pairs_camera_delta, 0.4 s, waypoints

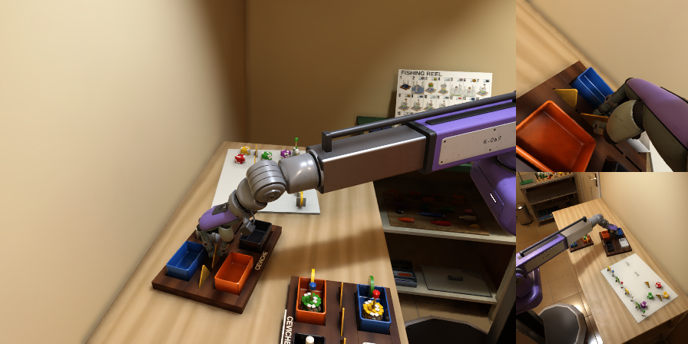R -95 180 843, 0 84 54, -97 -13 21, 2, tips 15 40 122, 23 57 122, 6 56 123, -8 30 77, -18 32 69. Base. Camera 599, 1 -89 -46

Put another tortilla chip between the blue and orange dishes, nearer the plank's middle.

position x=+1 y=+2 z=+4 rotation rx=-3.6 ry=-0.4 rz=+0.8 grip=+1 thumb thumb_x=+0 thumb_y=-1 thumb_z=+0 index index_x=+0 index_y=+0 index_z=+0 middle middle_x=+0 middle_y=+0 middle_z=+0 ring ring_x=+0 ring_y=+0 ring_z=+0 little little_x=+0 little_y=+0 little_z=+0 | base forward=+0 left=+0 turn_left=+0.0
